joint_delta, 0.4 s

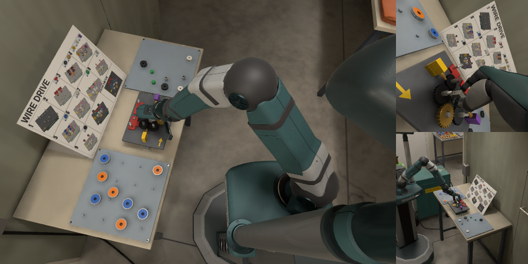R joints -56 41 113 -16 -29, 383 469 941, 32 -4 -95, 21 98 2, 3, tips 15 33 125, 16 58 126, 7 44 69. Torso joints 728. Base. Camera -61 329 1827, 39 -5 -92, -2 -100 5

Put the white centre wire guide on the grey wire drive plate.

R500500500500500501t500499500i500501500m500500501 B500500500
